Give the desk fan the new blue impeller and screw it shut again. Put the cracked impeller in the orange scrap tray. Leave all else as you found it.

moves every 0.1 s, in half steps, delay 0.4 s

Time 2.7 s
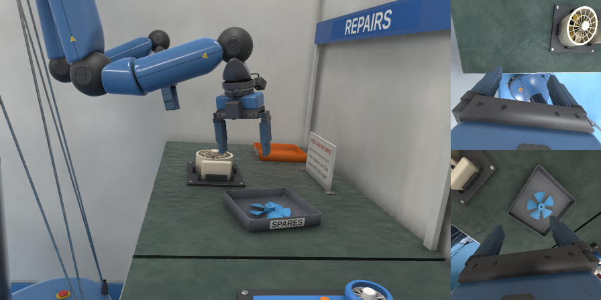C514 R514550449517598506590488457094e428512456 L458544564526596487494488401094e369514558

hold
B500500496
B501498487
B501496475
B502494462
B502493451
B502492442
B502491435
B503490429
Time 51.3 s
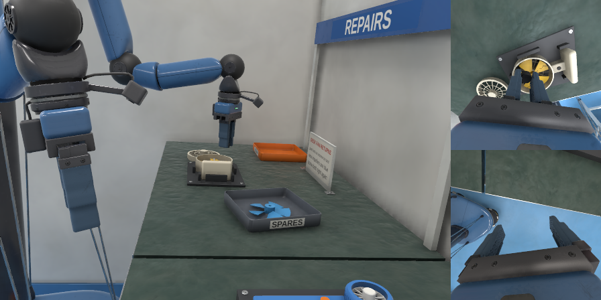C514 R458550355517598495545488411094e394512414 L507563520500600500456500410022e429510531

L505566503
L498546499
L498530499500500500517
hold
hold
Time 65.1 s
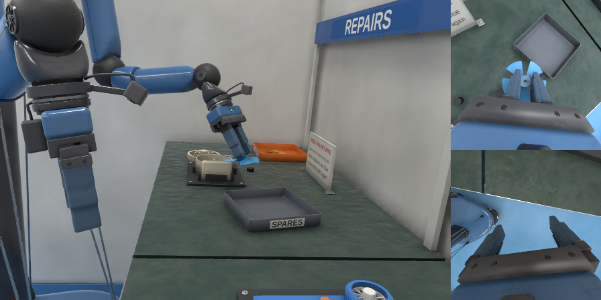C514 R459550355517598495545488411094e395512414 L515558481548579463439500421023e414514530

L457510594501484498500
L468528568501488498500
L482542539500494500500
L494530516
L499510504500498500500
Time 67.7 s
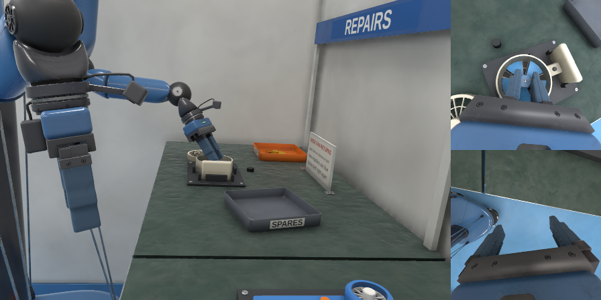C514 R459550355517598495545488412094e394512414 L499573516556579473456500410023e388514536

hold
hold
L500474500
L502450501501500502500
L519444507505500511500
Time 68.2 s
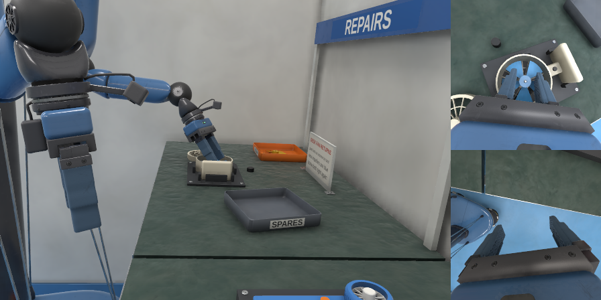C514 R459550355517598495545488412094e394512414 L499574516555579473456500410038e388514536

L535452513509498522500
L549474517513496530500
L554494520514494533503
L552502520515494535500
L549502519515496535500
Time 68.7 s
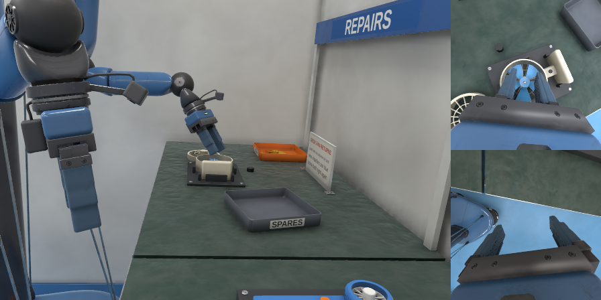C514 R459550355517598495545488412094e395512414 L500565517552581474456500410038e390514536

L549502519516496533500
L549506519516496533504
L545526518515494531500
L541546517512496528500
L524552510507498517500
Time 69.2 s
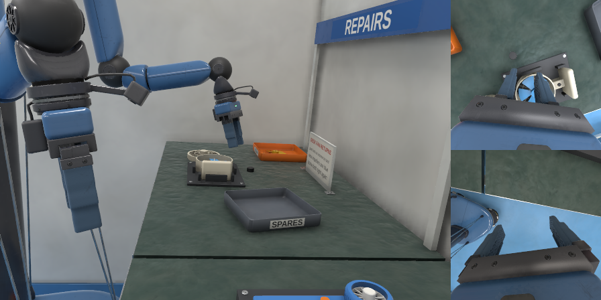C514 R459550355517598495545488412094e395512414 L514563522525596487461498408038e420513534

L507546504
L498530501
hold
hold
hold
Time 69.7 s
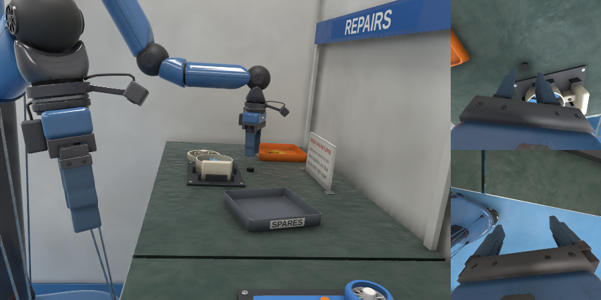C514 R459550355517598495545488411094e394512414 L526571526500600500464500407042e447502532

L500518500500500500495
L501534502500500500491
L499536502
L498532501
L500518500
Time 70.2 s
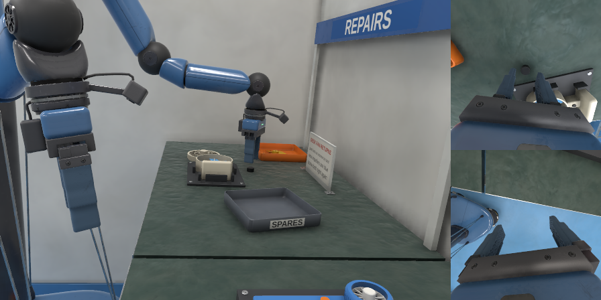C514 R459550355517598495545488412094e394512414 L525575526500600500464500407042e447502532

L500504500
hold
L498500501500500500467
L500500500
hold
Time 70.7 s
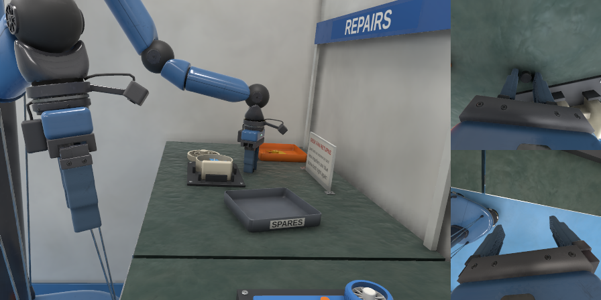C514 R459550355517598495545488412094e395512414 L525583526500600500465500407033e449501532

hold
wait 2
L500470500
L498438499
L488416495
L470410490501502502500
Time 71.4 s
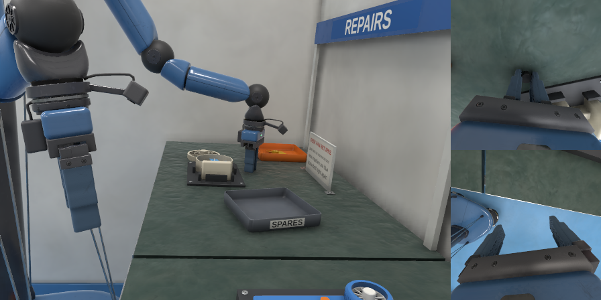C514 R459550355517598495545488412094e394512414 L525583526500600500465500407021e449501532

L438434481501508502500
L410468472501510502500
L397492468501512502500
L401506469501512502500
L429526477500508500500
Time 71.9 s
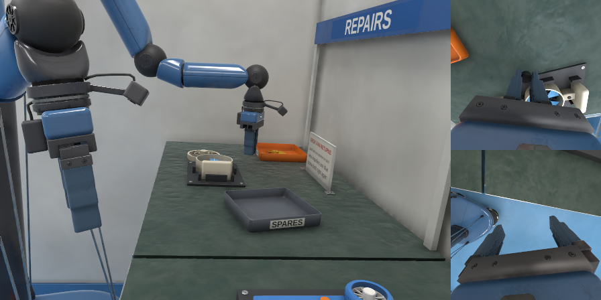C514 R459550355517598495545488412094e395512414 L523567525501600500464500407021e443504532

L459540487500504500500
L482528495
L496510499
hold
hold
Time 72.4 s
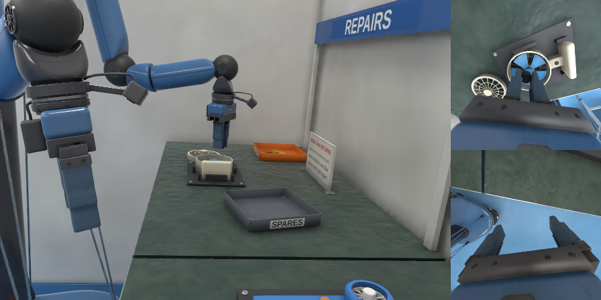C514 R459550355517598495545488411094e395512414 L499565518501600500455501411021e421513531

L498508501
L498514501
L498518501
L498516501
L500510500
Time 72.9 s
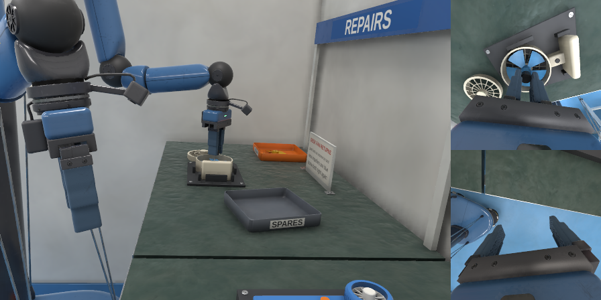C514 R459550355517598495545488412094e395512414 L497569517500600500454500411021e418513532

L500502500
hold
hold
L500502500500546500500
L500502500498592501500
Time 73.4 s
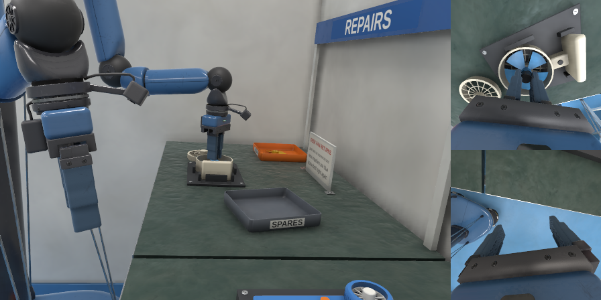C514 R459550355517598495545488412094e394512414 L497573517500600500454500411021e418513532

L500502500499606502500
L500502500501608502500
L500502500500608500500
L499502498498608501500
L499502498499608502500
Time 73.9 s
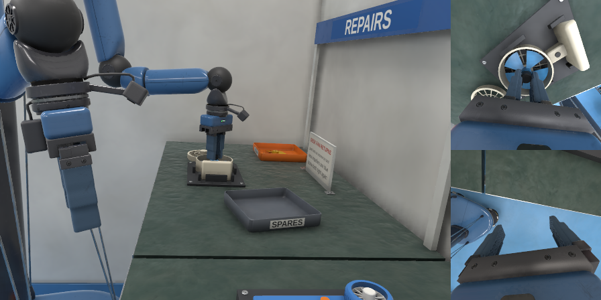C514 R459550355517598495545488412094e394512414 L497573517500600500428500431021e418513532

L498500499501608502500
L498500499500608500500
L499502498499608502500
L500500500499608502500
L500500500500608500500
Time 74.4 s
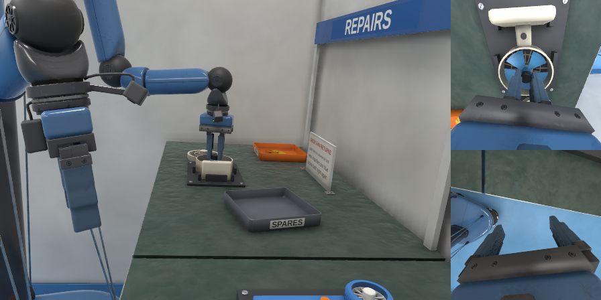C514 R459550355517598495545488412094e395512414 L497573517500600500403500525021e418513532

L500500500500606500500
L500500500500606500500
L500500500500606500500
L498500501501606502500
L498500501501608502500
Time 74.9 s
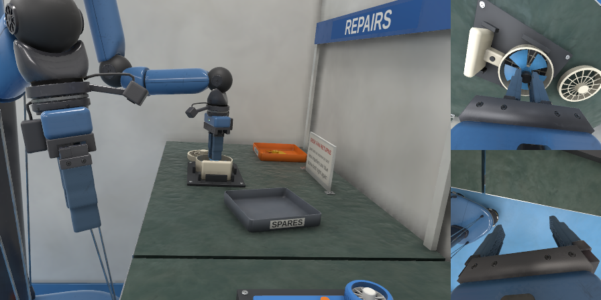C514 R459550355517598495545488411094e394512414 L497573517500600500471500596021e418513532

L500500500498608501500
L500500500498606501500
L500500500500606500500
L500500500500606500500
L500500500501608502500
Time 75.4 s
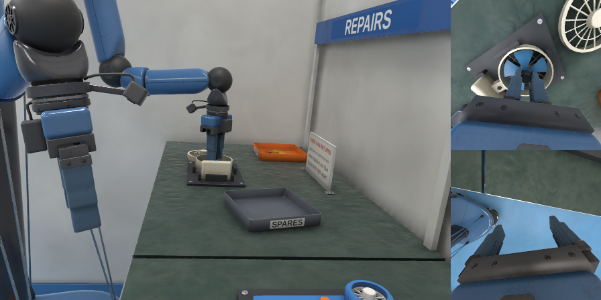C514 R459550355517598495545488411094e394512414 L497573517500600500566500575021e418513532

L500500500501608502500
L500500500500606500500
L500502500498606501500
L500500500501606502500
L500500500500608500500
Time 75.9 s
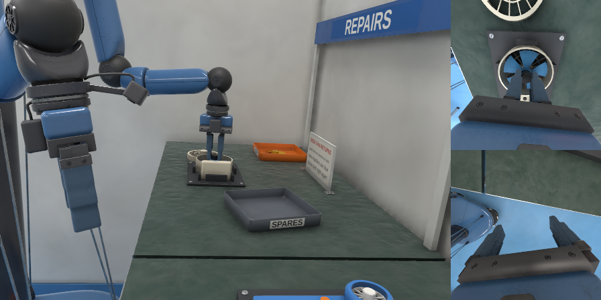C514 R459550355517598495545488412094e394512414 L497573517500600500599500483021e418513532

L500500500500600500510
L500500500500562500509
hold
hold
L500500500
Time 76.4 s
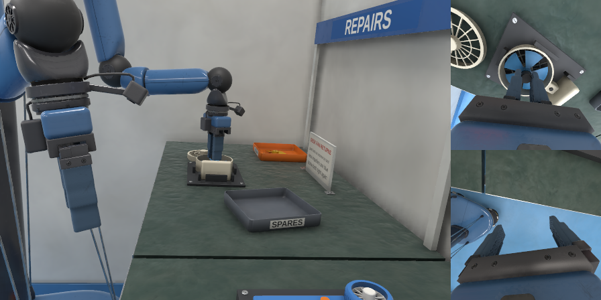C514 R459550355517598495545488412094e394512414 L497573517500600500537500407021e418513532

hold
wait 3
L500500500500456500500
L500500500500410500500
L500500500500394500500
L500498500500394500500
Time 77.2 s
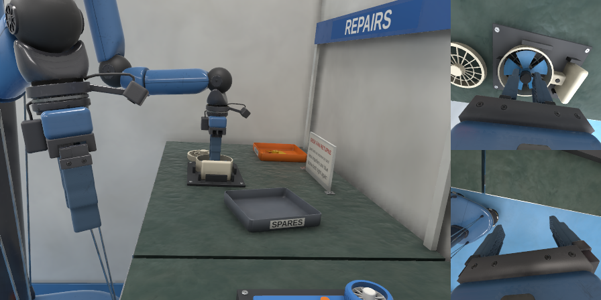C514 R459550355517598495545488412094e394512414 L497573517500600500511500401030e418513532

L498498501500394500500
L498500501500392500500
L500500500500392500500
L500500500500394500500
L500500500500394500500
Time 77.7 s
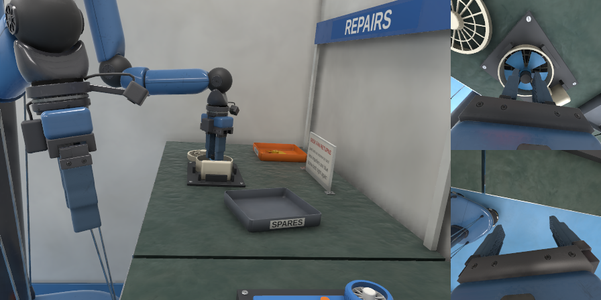C514 R459550355517598495545488412094e394512414 L497573517500600500575500434030e418513532

L500500500500392500500
L500498500500394500500
L500498500500394500500
L500500500500394500500
L500500500500392500500
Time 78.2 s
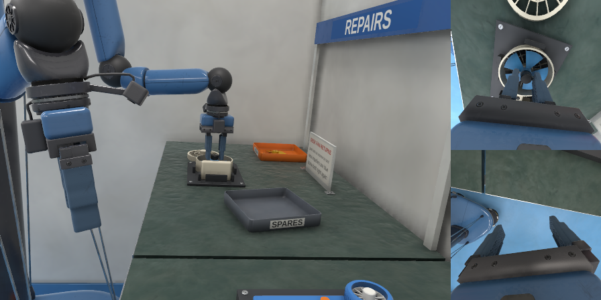C514 R459550355517598495545488412094e394512414 L497573517500600500596500529030e418513532

L500500500500392500500
L500498500500394500500
L498498501500394500500
L498500501500392500500
L500500500500394500500
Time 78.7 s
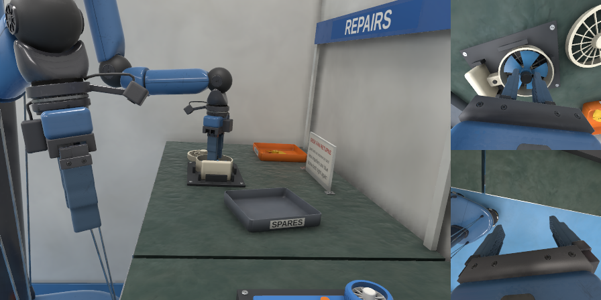C514 R459550355517598495545488412094e394512414 L497573517500600500525500597030e418513532

L500500500500394500500
L500500500500394500500
L500500500500394500500
L500498500500394500500
L500498500502394499500
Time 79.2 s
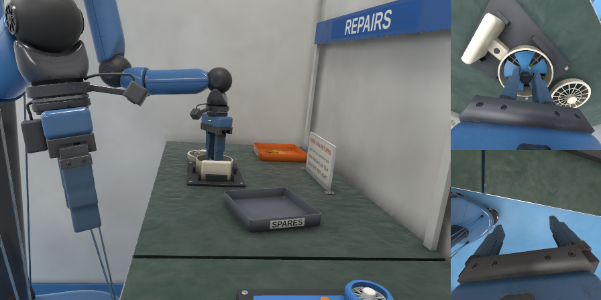C514 R459550355517598495545488412094e394512414 L497573517500600500431500573030e418513532

L500500500502392499500
L498500501500392500500
L498498501500394500500
L500498500500402500500
L500500500500438500500
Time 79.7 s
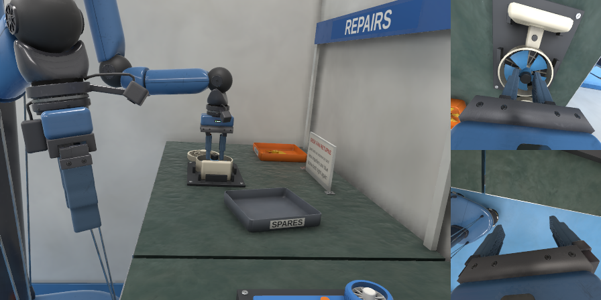C514 R459550355517598495545488412094e394512414 L497573517500600500402500480030e418513532

hold
L500500500
L500500500500500500470
hold
hold
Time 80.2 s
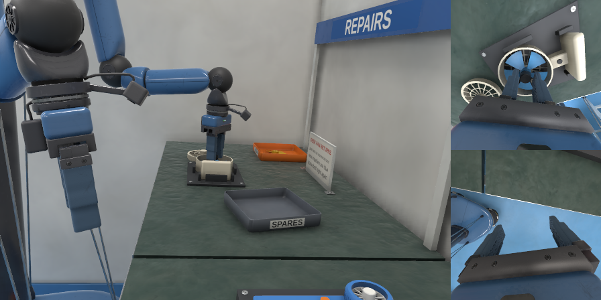C514 R459550355517598495545488412094e394512414 L497573517500600500453500412030e418513532

hold
hold
hold
hold
hold
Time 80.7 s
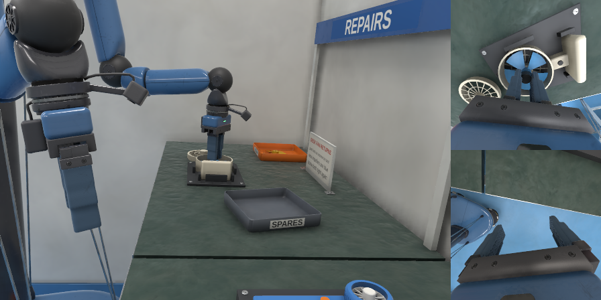C514 R459550355517598495545488412094e394512414 L497573517500600500454500411021e418513532

L500498500500546500500
L500500500500594500500
L500500500500608500500
L500498500500608500500
L500500500498610501500
L500500500498610501500
L500500500500610500500
L500498500500610500500
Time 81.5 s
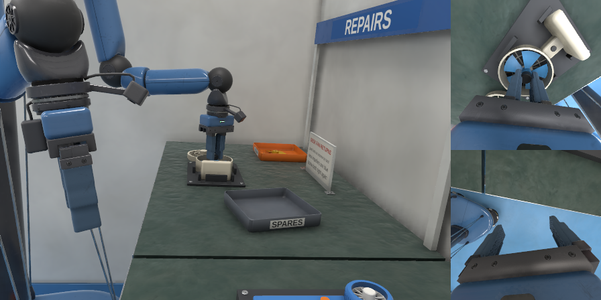C514 R459550355517598495545488412094e394512414 L497573517500600500414500448021e418513532

L500498500500610500500
L500500500500610500500
L498500501501608502500
L498498501501608502500
L500500500501610502500
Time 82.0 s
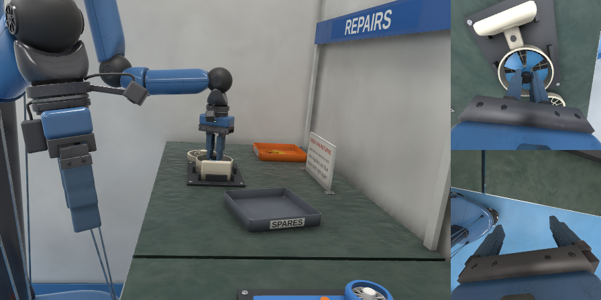C514 R459550355517598495545488412094e394512414 L497573517500600500412500548021e418513532

L500500500498610501500
L500500500498610501500
L500498500500610500500
L500498500500608500500
L500500500500608500500
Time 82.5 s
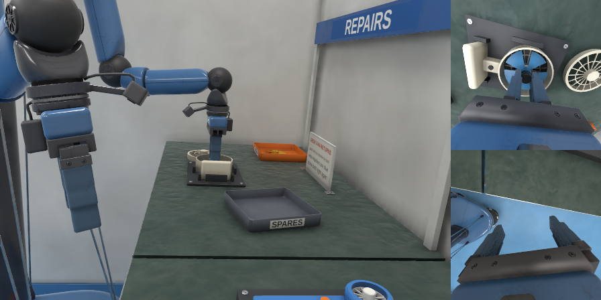C514 R459550355517598495545488412094e394512414 L497573517500600500497500600021e418513532

L498500501500610500500
L498498501501610502500
L500498500501610502500
L500500500500610500500
L500500500498610501500
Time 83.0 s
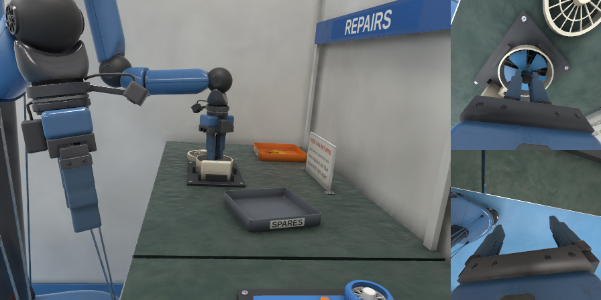C514 R459550355517598495545488412094e394512414 L497573517500600500585500553021e418513532

L500500500501602502510
L500498500501562502509
L499498498500522500500
L500500500
hold
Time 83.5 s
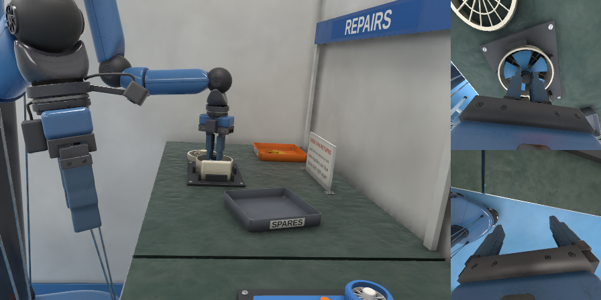C514 R459550355517598495545488412094e395512414 L497573517500600500588500453021e418513532

hold
hold
L500500500500454500500
L500500500500406500500
L500498500500392500500
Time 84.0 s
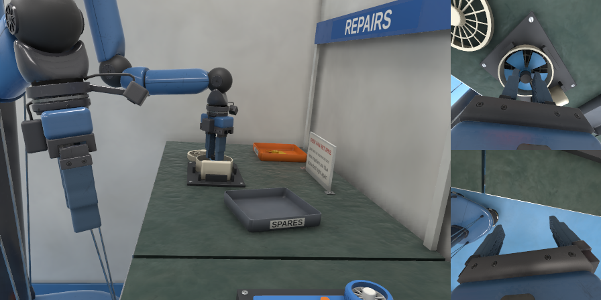C514 R459550355517598495545488411094e394512414 L497573517500600500571500430030e418513532

L498498501500390500500
L498500501500390500500
L500500500500392500500
L500500500500392500500
L500500500502390499500
